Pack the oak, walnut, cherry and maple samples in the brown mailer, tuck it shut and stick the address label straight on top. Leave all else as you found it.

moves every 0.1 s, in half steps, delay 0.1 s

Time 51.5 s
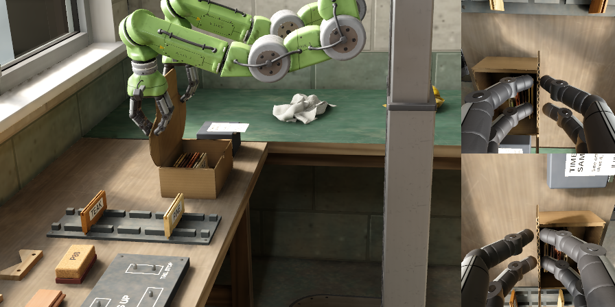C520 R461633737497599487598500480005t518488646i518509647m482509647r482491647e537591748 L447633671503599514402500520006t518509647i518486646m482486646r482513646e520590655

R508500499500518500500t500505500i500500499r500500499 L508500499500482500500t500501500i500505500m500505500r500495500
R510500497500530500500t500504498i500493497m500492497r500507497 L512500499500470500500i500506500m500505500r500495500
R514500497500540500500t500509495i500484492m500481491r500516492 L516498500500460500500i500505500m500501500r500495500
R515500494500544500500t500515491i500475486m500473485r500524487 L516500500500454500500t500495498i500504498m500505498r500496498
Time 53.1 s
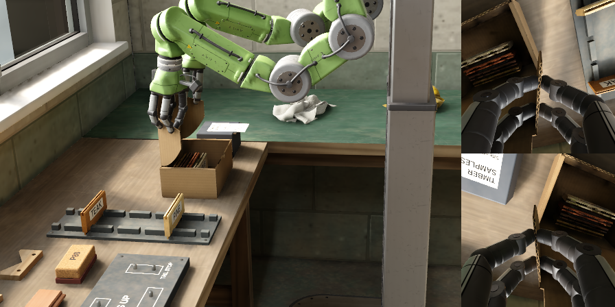C520 R467633730486599499512500401000t518491646i518505646m482507647r482494646e549590745 L456633675488599507449500414000t518507646i518494645m482493646r482506646e533603656

R501498486500548500500 L508498515500452500500
R502498486500540502500 L507498513500460502500
R505500487501530506500 L509500509503470506500
R517506488502520516500t500517491i500479488r500524487 L519504504506480515500
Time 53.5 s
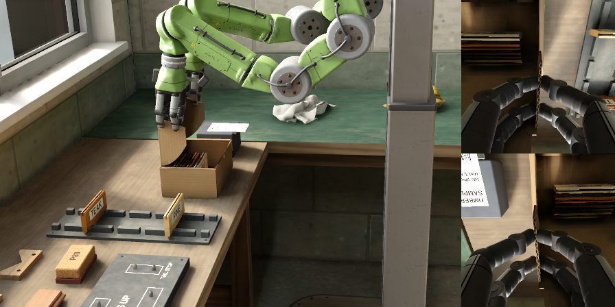C520 R467633728486599504478501402000t518491646i518505646m482507647r482494646e549588743 L457633678486599502481500402000t518507646i518494645m482493646r482506646e533604657

R531510491503510526500 L532510499507490525500
R543518489506504536500 L544518493508496535500
R547524489509502543500 L547524491508498541500
R547530491511500547500 L547530491509500545500
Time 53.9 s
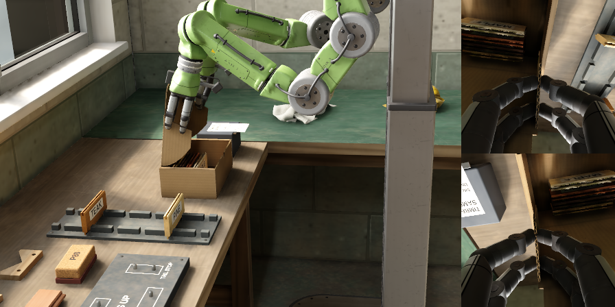C520 R472635726469595508468498405000t518492646i518505646m482506647r482493647e562593746 L462635677468595505492502400000t518507646i518494645m482493646r482506645e547612654

R543534491511498547500 L543534491509500547500
R541538492511498547500 L539538492511500549500
R538540494509498547500 L535540492511500549500
R534544494509498547500 L533544492509500547500
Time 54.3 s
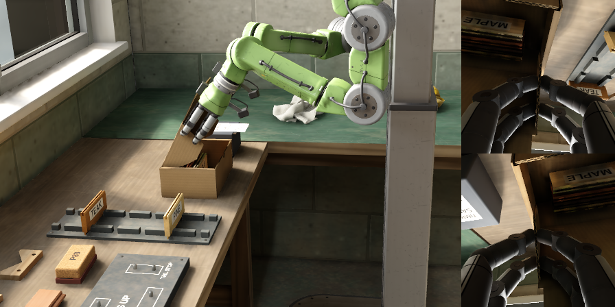C520 R480642724439578515469494405000t518492646i518505646m482507647r482494647e582599756 L471641676438578510491506401000t518507646i518494645m482493646r482506645e578613642

R530546495511498547500 L529546493509500547500
R524544495511500543500e503538546 L523544493509502543500e536472460
R518540496508500537500 L520540496508502537500e517476452
R512532497505500528500 L516532498507502531500e500486460
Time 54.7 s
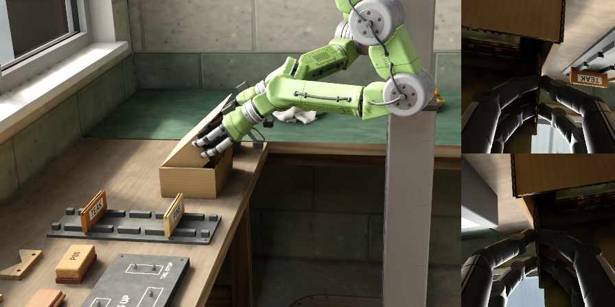C520 R486650723417552519472491404000t518492646i518505646m482507647r482494646e588605768 L476650674417553514489509401000t518507646i518494645m482492646r482506645e594605628

R508524499504500520500 L512524501506502521500
R504512500501500512500 L506514501503502512500
R502504500
hold
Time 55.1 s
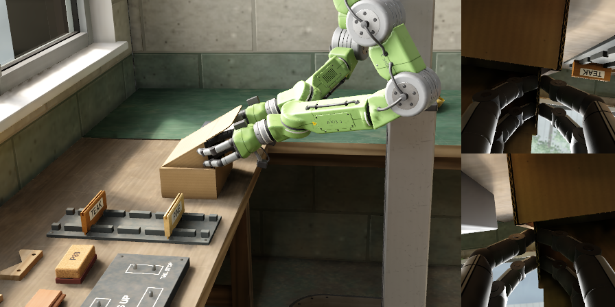C520 R488655722410538521474490404000t518492646i518505646m482507647r482494647e586608770 L478654674409538517486511402000t518507646i518494645m482493646r482506645e594604622

Lt500482490i500519490m500522488
Rt500515492i500482491m500478488r500521489 Lt500485492i500517492m500519490r500482491
Rt500506497i500492497m500490496r500509496 Lt500493497i500507497m500508496r500492497
Rt500499500i500501500m500501500r500499500 Lt500501500i500501500m500499500r500501500
Rt500499500 Lt500501500i500499500
Rt500499500i500502500m500502500r500499500 Lt500501500i500499500m500499500r500501500
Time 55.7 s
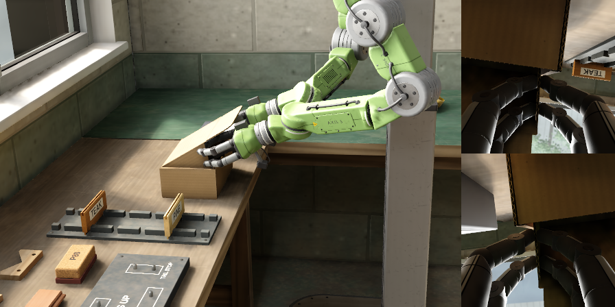C520 R488655722410538520474490404000t518490647i518505646m482508647r482492647e586608770 L478654674409538517486511402000t518508647i518493646m482492646r482507646e594604622

Rt500499500i500502500m500502500r500499500 Lt500501500i500498500m500498500r500501500
Rt500497500i500505500m500505500r500496500 Lt500504500i500495500m500496500r500504500
Rt500490499i500512500m500510499r500488499 Lt500511499i500489500m500490500r500512500
Rt500485499i500514500m500513499r500486499 Lt500517499i500484501m500485500r500517500
